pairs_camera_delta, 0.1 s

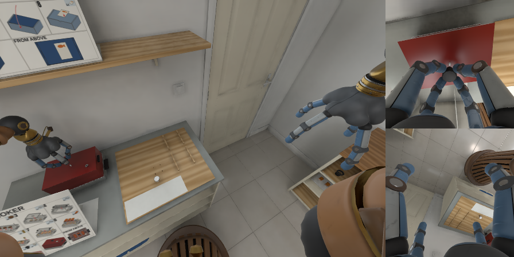R 436 25 481, 0 66 75, -99 9 -8, 195, tips 0 -110 179, 109 0 179, 0 109 179, -109 0 179. L -718 175 778, 1 66 75, 47 -66 58, 29, tips 0 24 179, 24 0 179, 0 -25 179, -24 0 179. Base. Camera 905, 0 -66 -75

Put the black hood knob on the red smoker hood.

R: position x=+0 y=-1 z=+0 rotation rx=+0.0 ry=+0.0 rz=+0.0 ring ring_x=+0 ring_y=+0 ring_z=+0 | L: position x=-2 y=+11 z=+12 rotation rx=-0.2 ry=-0.7 rz=-0.3 grip=-15 thumb thumb_x=+0 thumb_y=-11 thumb_z=-5 index index_x=-15 index_y=+0 index_z=-7 middle middle_x=+0 middle_y=+16 middle_z=-8 ring ring_x=+16 ring_y=+0 ring_z=-8 | base forward=+0 left=+0 turn_left=+0.0
